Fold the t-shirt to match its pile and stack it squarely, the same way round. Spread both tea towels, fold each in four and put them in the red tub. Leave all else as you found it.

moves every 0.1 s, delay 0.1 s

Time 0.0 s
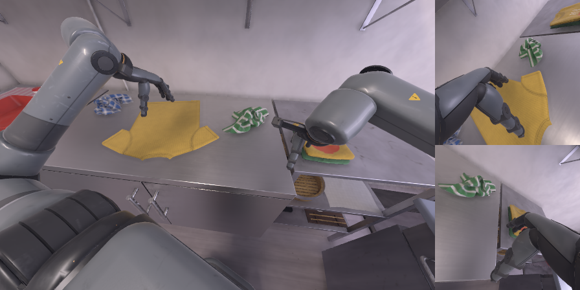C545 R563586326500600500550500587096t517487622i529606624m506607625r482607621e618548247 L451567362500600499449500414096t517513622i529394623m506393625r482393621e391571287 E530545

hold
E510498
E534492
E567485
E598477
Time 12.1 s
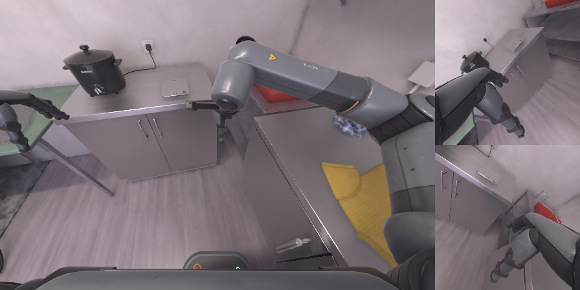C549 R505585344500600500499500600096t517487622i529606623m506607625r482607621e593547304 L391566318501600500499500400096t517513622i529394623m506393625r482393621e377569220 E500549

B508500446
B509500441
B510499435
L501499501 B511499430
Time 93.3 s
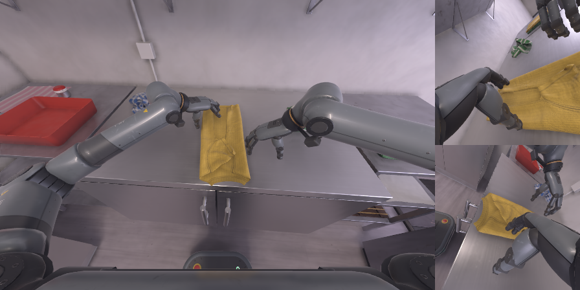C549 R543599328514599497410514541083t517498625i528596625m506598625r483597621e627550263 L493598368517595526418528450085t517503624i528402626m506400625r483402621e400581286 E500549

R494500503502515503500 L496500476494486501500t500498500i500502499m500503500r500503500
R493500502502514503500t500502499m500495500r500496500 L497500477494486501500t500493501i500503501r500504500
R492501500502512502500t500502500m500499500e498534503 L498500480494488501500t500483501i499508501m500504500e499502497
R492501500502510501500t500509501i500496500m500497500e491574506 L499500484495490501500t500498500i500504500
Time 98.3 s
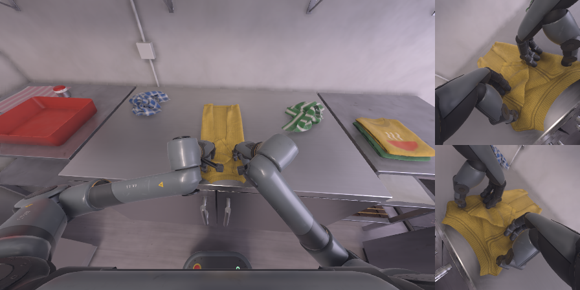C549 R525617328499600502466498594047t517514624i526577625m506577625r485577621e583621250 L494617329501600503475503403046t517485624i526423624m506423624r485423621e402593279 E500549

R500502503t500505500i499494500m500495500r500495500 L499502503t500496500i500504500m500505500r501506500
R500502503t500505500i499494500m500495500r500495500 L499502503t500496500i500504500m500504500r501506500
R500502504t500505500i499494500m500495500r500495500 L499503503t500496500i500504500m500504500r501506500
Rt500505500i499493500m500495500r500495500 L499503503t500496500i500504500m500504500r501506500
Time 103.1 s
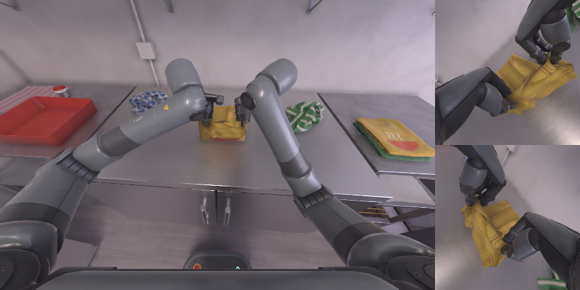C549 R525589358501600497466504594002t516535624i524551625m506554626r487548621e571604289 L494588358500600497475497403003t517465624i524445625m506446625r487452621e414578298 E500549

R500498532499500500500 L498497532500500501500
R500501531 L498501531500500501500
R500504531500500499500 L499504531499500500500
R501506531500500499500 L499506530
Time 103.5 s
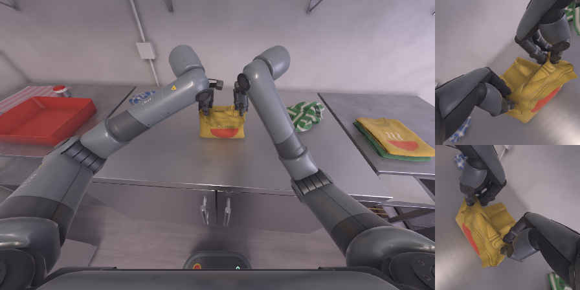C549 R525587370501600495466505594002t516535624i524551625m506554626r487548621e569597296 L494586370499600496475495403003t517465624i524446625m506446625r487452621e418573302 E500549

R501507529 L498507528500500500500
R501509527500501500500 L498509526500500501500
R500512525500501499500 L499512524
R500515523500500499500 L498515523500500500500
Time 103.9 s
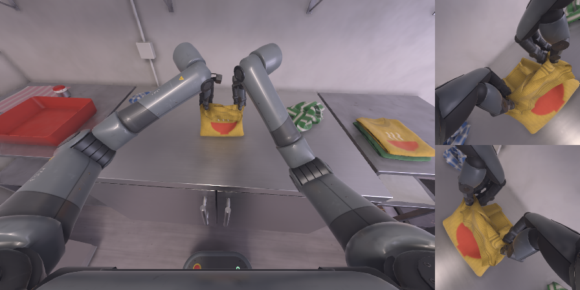C549 R525589383502600494466506594002t516534624i524551625m506554626r487548621e567591300 L494589383499600494475494403003t517465624i524445625m506446625r487452621e424571305 E500549

R501516520 L498516521499500500500
R501517518500500500500 L499517518
R501517515499500499500 L499517514500500501500
R501517513 L499517512
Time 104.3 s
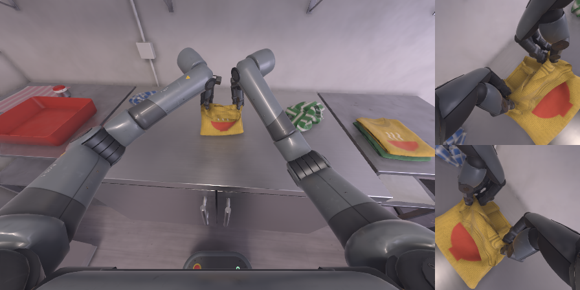C549 R525596394502600493466508594002t516534624i524551625m506554626r487548621e565587303 L494596393499600492475492404003t517465624i524446625m506446625r487452621e430571307 E500549

R501516510 L499516510
R501516508500500500500 L499516509500500501500
R501516508 L499516507499500501500
R502515507500500499500 L499515506
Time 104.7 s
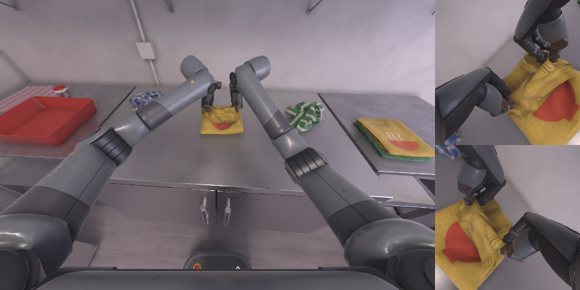C549 R524603399503600491466509594002t516534624i524551625m506554626r487548621e563586304 L494603398498600492475491404003t517465624i524446625m506446625r487452621e434571308 E500549

R502514505 L499514505
R501512503 L498513504
R501509501 L498509502
hold
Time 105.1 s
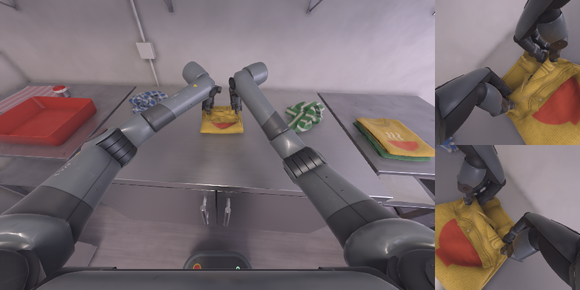C549 R525608401503600491466510594002t516534624i524551625m506554626r487548621e562586304 L494608400498600491475491404003t517465624i524446625m506446625r487452621e436573308 E500549

hold
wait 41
Rt506537483m500487493 L499501499
R501500499501500500500t504530488i499484493m500490495r500502500 L499500499501500500500t503471488i499515493m500508496r500498500
Rt502513496i500500499m500500498r499508500 L499500499502500500500t501488496i500503498m500500499r499492500
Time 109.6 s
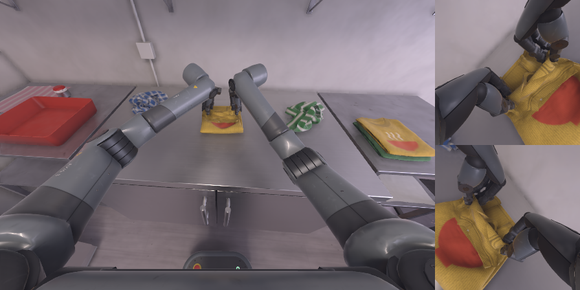C549 R525609401503600491466509594002t516534624i524551625m506554626r487548621e562586304 L494609400498600491475491404003t517465624i524446625m506446625r487452621e436573308 E500549

R501500499502500500500t501505499i500503499m500501498 L499500499502500500500t500497500i500498500m500498500
R501499499t501498499i501511500m500507498r499510500 L499500498t500505500i501492500m500492500r499489500
R501499498501500501500t501501500i500504499m500501499r500503500 L500499498502500500500t500501500i500497500m500497500r500495500
R500498498502500501500t500495499i501508498m500506499r499506500 L500498499t500506499i501493499m500492499r499492500
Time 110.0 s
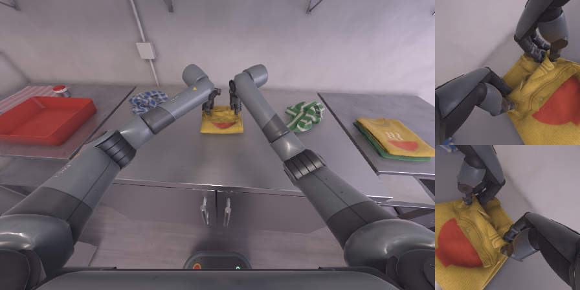C549 R525609401503600494466507594006t517535624i524557625m506558625r487556621e563587303 L494609400498600493475493403008t517466624i525441625m506442625r487444621e435574308 E500549

R500498498t500496500i500504498m500503500 L500498498501500499500t500502499i500498500m500499500r500497500
R500498498502500500500t500490499i501510498m500508500r499509500 L501498498502500499500t500507499i501494500m500494500r499493500
R500498498502500501500t500495501i500503501m500503501r500505500 L501498498t500503500i500498500m500498500r500497500
R500497498503500502500t500493500i500506501m500507500r499508500 L501497498503501499500t500507500i501494500m500493500r499492500
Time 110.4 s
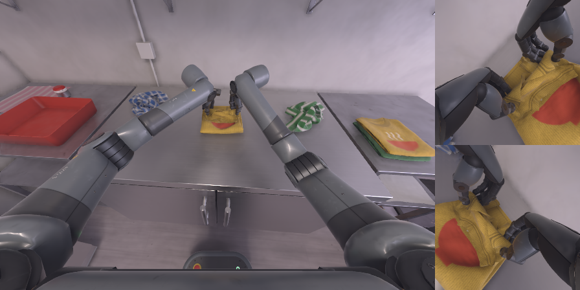C549 R525608401502600496466504594018t517530623i525565623m506563624r486563621e564589302 L494608400499600496475496403018t517470623i525436625m506436625r486437621e433575307 E500549

R500497498505499502500i500502501 L501496497505501498500t500502501i500498500m500498500r500497500e489502496
R500496496506498502500t500493500i501506501m500508500r499508500 L500496496506502498500t500507500i501493500m500493500r499493500
R499495495506498502500t500498500i500501500m500502500r500502500 L500496495507502498500t500502500i500498500m500498500r500498500
R499495495506498503500t500494500i501506500m500506500r499506500 L501496495507502498500t500507500i501493500m500493500r499493500
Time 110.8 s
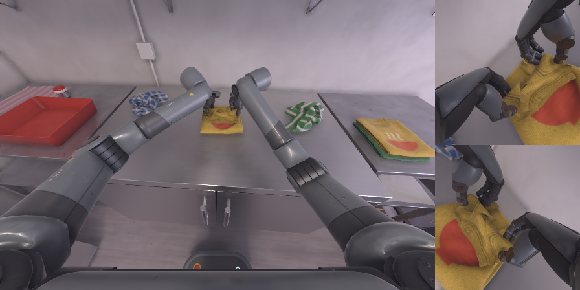C549 R525607400499600503465497593031t517523623i526571624m506571624r485571621e566593299 L494607399501600503473503404028t517476624i526431625m506431625r485431621e429576305 E500549

R499495495507498503500t500498500i500502500m500502500r500502500 L502495495507502498500t500502500i500499500m500499500r500498500
R500495494507498503500t500493500i501507500m500507500r499507500 L502494495507502498500t500507500i501494500m500494500r499494500
R500495493506498503500t500498500i500502500m500502500r500502500 L502495494507502498500t500502500i500499500m500499500r500499500
R499496494506499503500t500493500i501506500m500507500r499506500 L501496494507502498500t500507500i501494500m500493500r499494500
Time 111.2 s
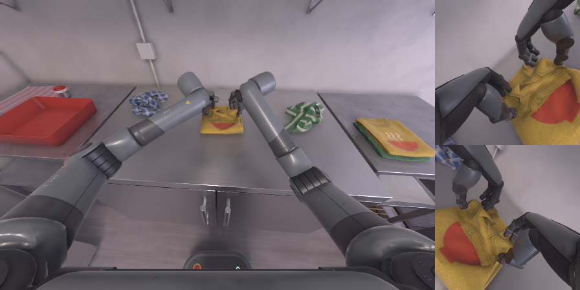C549 R524605398495599513462486592041t517518623i526576625m506575624r485576621e569598295 L495604397505599514471514405038t517481624i526426625m506426625r485425621e424580302 E500549

R499496494507499503500t500498500i500501500m500502500r500501500 L501496494507502498500t500501500i500499500m500498500r500498500
R499497494507498502500t500493500i501506500m500507500r499506500 L502497494506501498500t500506500i501493500m500493500r499493500
R500498494506498502500t500498500i500502500m500501500r500502500 L502498494506501498500t500501500i500498500m500499500r500498500
R500499494504499502500t500493500i501507500m500506500r499507500 L501500494505501499500t500507500i501493500m500494500r499494500
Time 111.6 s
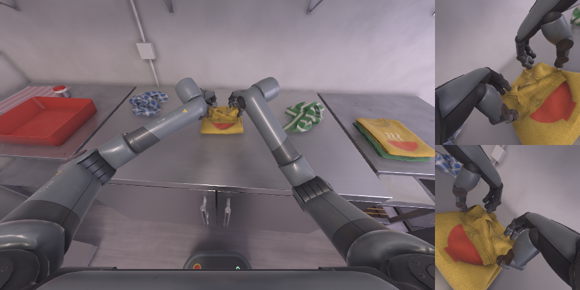C549 R524603395490597523461475589051t517513623i527580625m506581625r484580621e571603290 L496603395508597524470525408048t517485624i526421625m506420625r484420621e420583299 E500549

R499500495502499501500t500498500i500502500m500501500r500502500 L501500495503501499500t500502500i500499500m500499500r500499500
R499501496t500493500i501506500m500507500r499506500 L501501496t500507500i501494500m500493500r499494500
R499502496500500500500t500498500i500501500m500502500r500501500 L501502496t500502500i500499500m500498500r500498500
R499503495t500493500i501506500m500507500r499506500 L501503495t500507500i501493500m500493500r499493500
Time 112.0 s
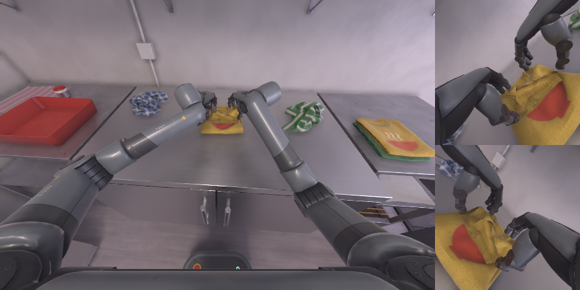C549 R524603393488596527460471587061t517508624i527585625m506585625r484586621e572605288 L496603393510595528469530410058t517490624i527416625m506416625r484416621e418585297 E500549

R499504495t500498500i500502500m500502500r500502500 L501504495t500502500i500498500m500498500r500498500
R500504495t500493500i501507500m500507500r499507500 L501504495t500507500i501493500m500493500r499493500
R500504495t500493500i501507500m500507500r499507500 L501504496t500509500i501492500m500492500r499492500
R500503497 L501503498
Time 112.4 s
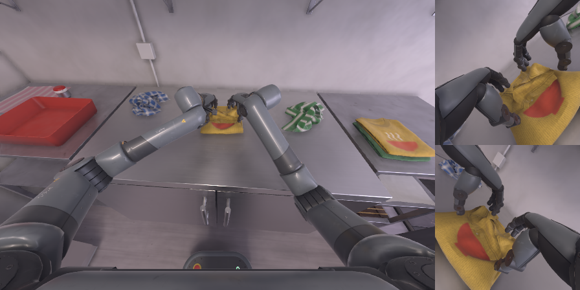C549 R523604391488596527460471587072t516503624i528590625m506591625r483591621e572607286 L496604391510595528469530410068t517496624i527411625m506410625r484410621e418587296 E500549

hold
Ri500501500
hold
R499500500
R497504502500502500500 L502503502500499500500
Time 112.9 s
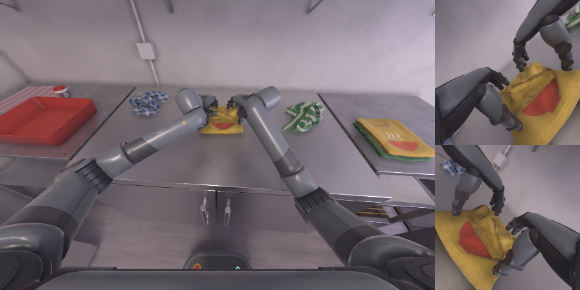C549 R523605391488596527460471587084t516496624i528597625m506597625r483597621e572607285 L497605390510595528469530410084t516504624i528403625m506403625r483403621e418587295 E500549

R495507504500503500500 L505507504500497500500
R495508505500503500500 L506508506500496500500
R495506506501504500500 L505507507500496500500
R496504507501504500500 L503504507500497500500
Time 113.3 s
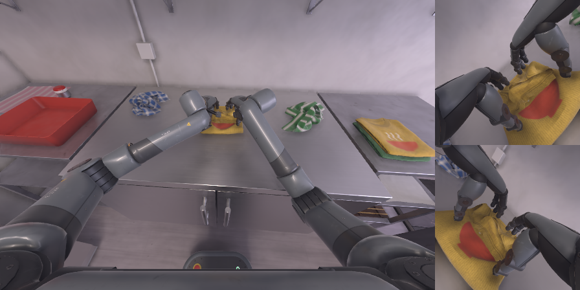C549 R522608392489596527463471588084t516496624i528597625m506597625r483597621e570608285 L498607392509595528473530409084t516504624i528403625m506403625r483403621e421588296 E500549

R497502507500503500500 L501502507501498500500
R498500508 L501500508501498500500
R499499509501500501500 L500500510
R500499510 L500499511501500500500
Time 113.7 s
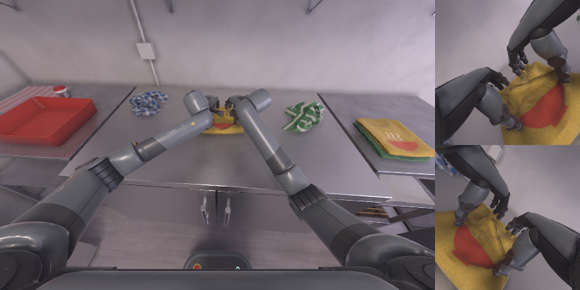C549 R520608396490596528467470590084t516496624i528597625m506597625r483597621e568607287 L499608396508595529476530408084t516504624i528403625m506403625r483403621e424588298 E500549

R500499510501500500500 L500498510
R499498511 L500497510
R499498511501500500500 L499497511501500500500
R500496511502500501500 L499497511502500499500e502494505
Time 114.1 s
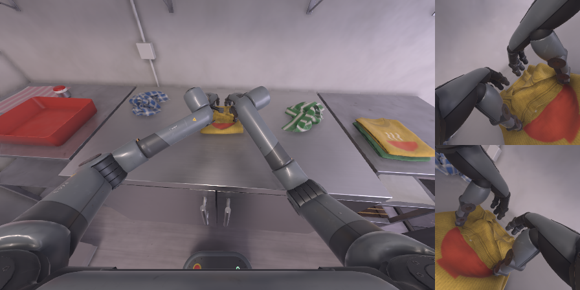C549 R520608400490595529467469589084t516496624i528597625m506597625r483597621e567604289 L499608400508595530476531408084t516504624i528403625m506403625r483403621e426587299 E500549

R500495511 L500495510502500499500
R500493511502500501500 L500493510502500500500
R500491510503501501500 L500491511502500500500
R500492510 L500492511503500499500
